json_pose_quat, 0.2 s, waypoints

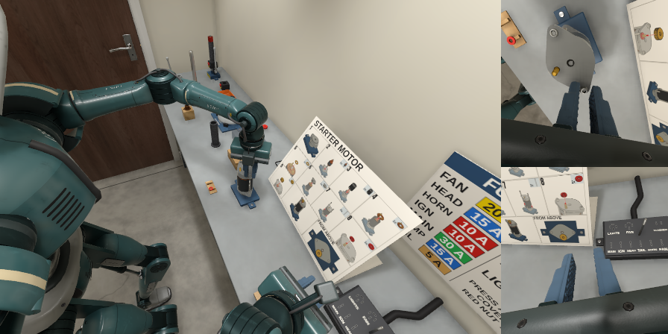R 533 -330 198, 75 19 -64, 24 -97 -1, 24. L 545 41 150, 0 0 -100, 83 -56 0, 14. Base. Camera 352 -404 673, 28 64 -71, 93 -37 3
{"right": {"position": [0.533, -0.330, 0.198], "rotation": [0.054, -0.899, -0.107, -0.422], "gripper": 0.024}, "left": {"position": [0.545, 0.041, 0.150], "rotation": [0.000, -0.884, -0.467, -0.003], "gripper": 0.014}, "base": [0.000, 0.000, 0.000]}

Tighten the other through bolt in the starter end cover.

{"right": {"position": [0.534, -0.331, 0.197], "rotation": [0.051, -0.900, -0.109, -0.420]}, "left": {"position": [0.545, 0.041, 0.146], "rotation": [0.001, -0.810, -0.586, -0.003]}}
